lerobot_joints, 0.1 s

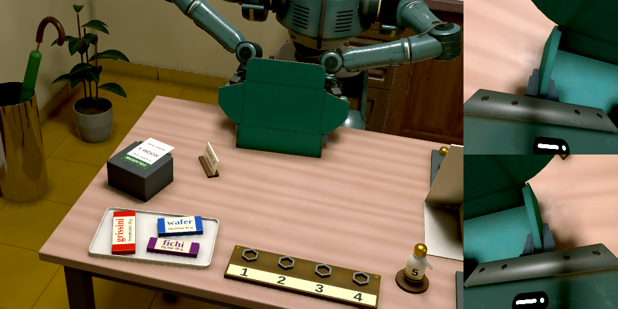R joints 112 41 -125 114 -109 57 79, 493 -175 23, 42 1 -91, 1 -100 -1, 10. L joints 96 22 -104 105 -112 75 90, 487 45 22, 41 1 -91, 3 -100 0, 10. Torso joints 276. Base. Camera 2009 37 977, -82 -13 -56, -18 98 4
{"right_j1.pos": 112.2, "right_j2.pos": 41.2, "right_j3.pos": -125.1, "right_j4.pos": 114.5, "right_j5.pos": -109.0, "right_j6.pos": 57.3, "right_j7.pos": 78.8, "right_grip.pos": 9, "left_j1.pos": 96.0, "left_j2.pos": 22.2, "left_j3.pos": -104.4, "left_j4.pos": 105.0, "left_j5.pos": -112.2, "left_j6.pos": 75.5, "left_j7.pos": 89.7, "left_grip.pos": 9, "t1.pos": 276.5, "forward.pos": 0.0, "left.pos": 0.0, "turn_left.pos": 0.0}

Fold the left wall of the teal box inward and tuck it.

{"right_j1.pos": 111.5, "right_j2.pos": 41.5, "right_j3.pos": -125.6, "right_j4.pos": 115.8, "right_j5.pos": -113.4, "right_j6.pos": 56.9, "right_j7.pos": 82.0, "right_grip.pos": 20, "left_j1.pos": 96.2, "left_j2.pos": 21.7, "left_j3.pos": -106.3, "left_j4.pos": 106.3, "left_j5.pos": -115.8, "left_j6.pos": 74.9, "left_j7.pos": 92.5, "left_grip.pos": 0, "t1.pos": 275.5, "forward.pos": 0.0, "left.pos": 0.0, "turn_left.pos": 0.0}
